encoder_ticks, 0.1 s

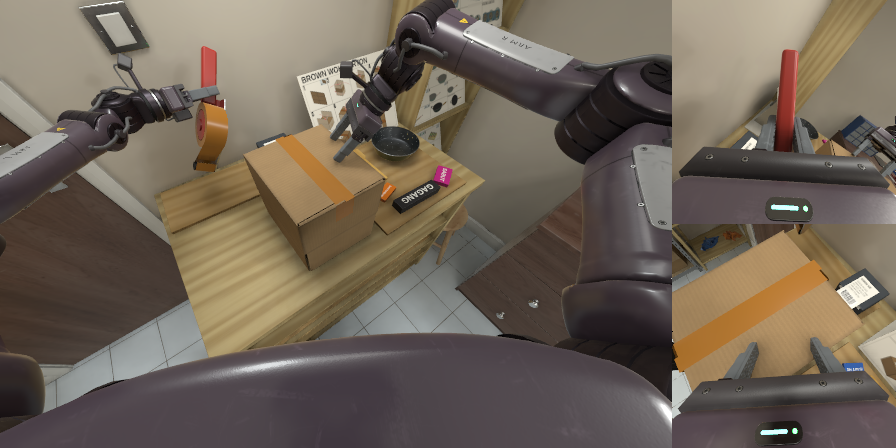R joints 102 31 -96 71 -66 36 50, 601 -59 1064, -1 60 -80, 100 1 0, 75. L joints 87 48 -100 55 6 42 117, 778 258 1125, 65 -75 -13, -64 -63 45, 22. Torso joints 725. Base. Head -6 56. Camera 126 -6 1424, 55 -6 -83, -10 -99 0
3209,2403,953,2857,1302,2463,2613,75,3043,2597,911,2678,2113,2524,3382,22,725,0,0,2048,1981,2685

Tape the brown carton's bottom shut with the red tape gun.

3203,2401,949,2856,1305,2456,2614,75,3118,2575,755,2655,2092,2550,3294,0,725,0,0,2048,1979,2685
